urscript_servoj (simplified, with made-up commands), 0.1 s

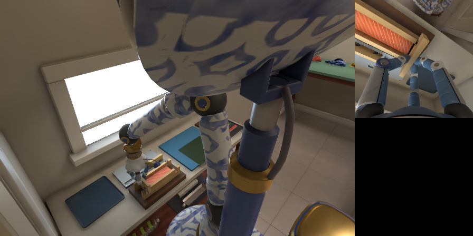R joints 23 16 47 120 -20 50 -59, 417 106 117, 3 -6 -100, -9 99 -6, 6, tips 0 -18 147, 5 5 145, -7 5 145. Torso joints 534. Base. Camera -149 341 798, 67 -52 -54, -62 -78 -1
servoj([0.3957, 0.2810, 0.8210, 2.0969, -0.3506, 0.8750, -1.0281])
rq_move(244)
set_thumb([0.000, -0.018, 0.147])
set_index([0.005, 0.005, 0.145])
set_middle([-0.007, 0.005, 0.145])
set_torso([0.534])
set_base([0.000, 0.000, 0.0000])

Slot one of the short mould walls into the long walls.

servoj([0.3875, 0.2909, 0.8144, 2.1024, -0.3626, 0.8630, -1.0165])
rq_move(255)
set_thumb([0.000, -0.005, 0.142])
set_index([-0.005, -0.003, 0.138])
set_middle([0.003, -0.002, 0.139])
set_base([0.000, 0.000, -0.0001])
